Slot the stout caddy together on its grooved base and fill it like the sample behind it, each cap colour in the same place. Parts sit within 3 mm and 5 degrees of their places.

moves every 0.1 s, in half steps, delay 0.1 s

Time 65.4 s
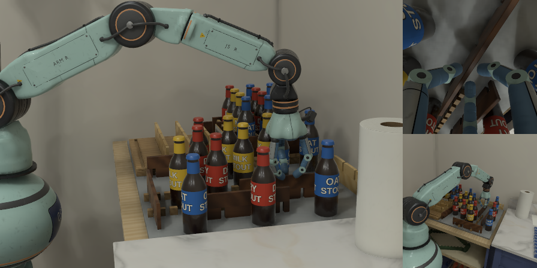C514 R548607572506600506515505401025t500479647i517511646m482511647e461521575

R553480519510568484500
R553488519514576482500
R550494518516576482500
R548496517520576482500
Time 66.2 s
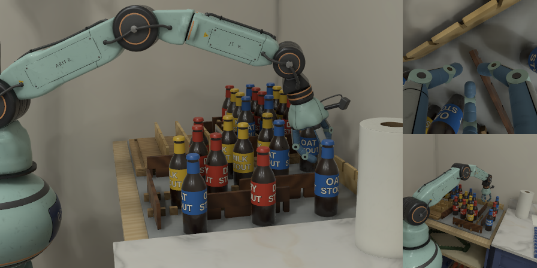C514 R570601580537593508428534440025t500479647i518511646m482511647e463524578

R555514519531558486500
R543520513520538491500
R530522508509518496500
R515514504503506496500
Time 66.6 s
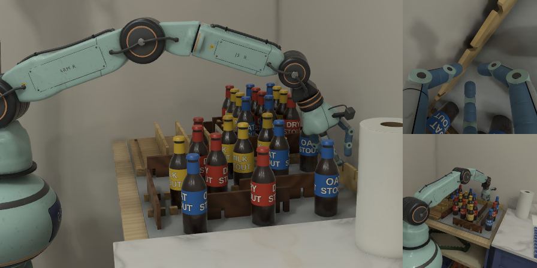C514 R582604583548587509415549481025t500479647i518511646m482511647e466531579

R505506502501502497500
hold
hold
R504510500
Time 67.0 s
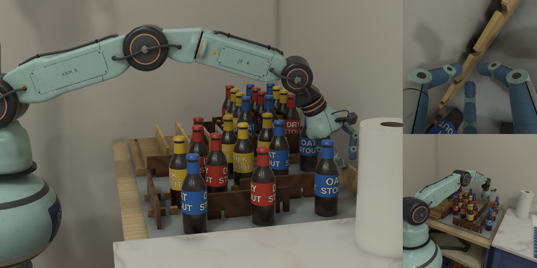C514 R584606584550586509415551485025t500479647i518511646m482511647e467534580

R507520501
R510522502
R510514502
R507514501
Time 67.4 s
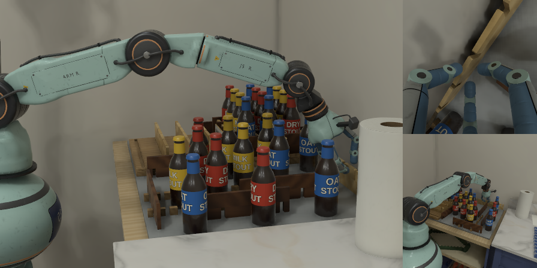C514 R585609584550586509415551485025t500479647i518511646m482511647e468538580

R507510501
hold
hold
hold
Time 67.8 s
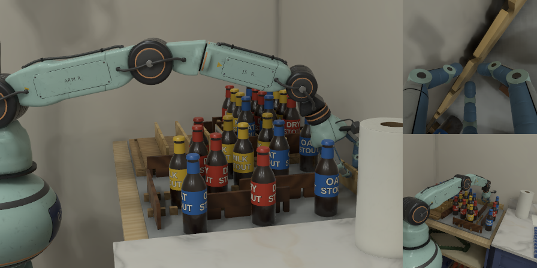C514 R586611584550586509415551485025t500479647i518511646m482511647e470542580

hold
R497508499
R496516500
R496520500
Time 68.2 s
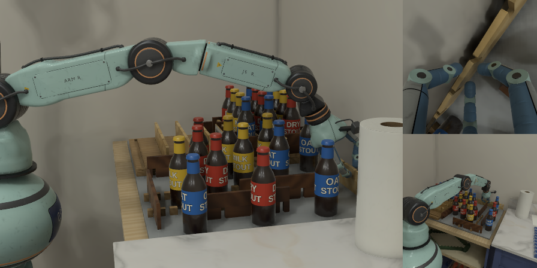C514 R586612584550586509415551485025t500479647i518511646m482511647e469542580

R495520498
R497512499
hold
hold
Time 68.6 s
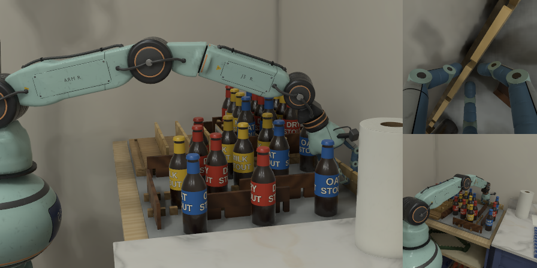C514 R585615584550586509415551485025t500479647i518511646m482511647e469542580

Rt500505500i495497500m504497500
Ri492495500
Rt500505500m504497500
Rt500505500i496498500m505497500
